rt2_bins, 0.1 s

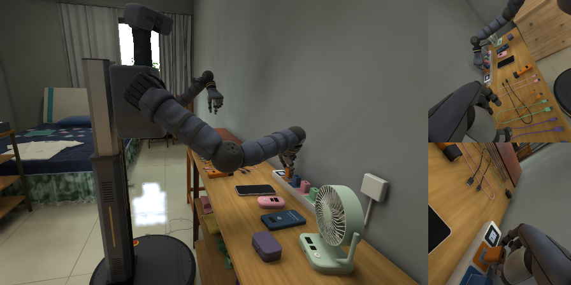R 657 -173 75, 40 0 -91, 1 100 0, 12, tips 14 32 123, 15 74 124, 7 45 63, -10 43 55, -22 42 51. L 400 269 273, 0 0 -100, -29 96 0, 28, tips 15 -17 124, 15 -76 125, 6 -43 74, -10 -40 66, -21 -39 60. Base. Camera 139 -950 442, 21 94 -28, 98 -21 3

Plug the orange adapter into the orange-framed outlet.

0 128 128 127 128 128 128 254 128 128 128 128 128 128 128 128 128 128 128 128 128 128 128 128 128 128 128 128 128 182 128 128 128 128 128 128 128 128 128 128 128 128 128 128 128 128 128 128
